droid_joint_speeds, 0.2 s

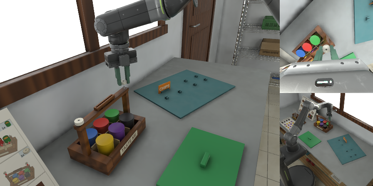R joints -9 59 46 0 75 -140, 739 46 211, 0 0 -100, -51 -86 0, 24. Torso joints 531. Base. Camera 299 574 526, 50 -72 -48, -84 -54 -5

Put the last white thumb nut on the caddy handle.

[0.00, 0.01, 0.03, 0.01, -0.05, -0.50, 1.00, 0.000, 0.000, 0.000, 0.00]
